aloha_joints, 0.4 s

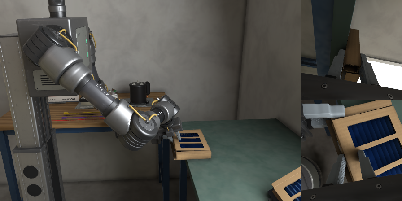R joints 45 16 -69 91 -49 -45 43, 515 24 39, 35 43 -83, 94 -19 30, 27. L joints 8 18 -63 76 48 7 -61, 529 123 14, 97 -24 1, -1 -1 100, 29. Torso joints 844. Base. Camera 339 -1095 602, 5 95 -31, 100 -6 -2
[0.137, 0.306, -1.099, 1.332, 0.830, 0.115, -1.072, 0.26, 0.779, 0.274, -1.212, 1.595, -0.854, -0.777, 0.751, 0.25, 0.844, 0.000, 0.000, 0.000]

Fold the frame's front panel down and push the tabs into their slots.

[0.137, 0.304, -1.096, 1.329, 0.827, 0.110, -1.065, 0.00, 0.773, 0.271, -1.219, 1.577, -0.825, -0.774, 0.731, 0.23, 0.843, 0.000, 0.000, 0.000]
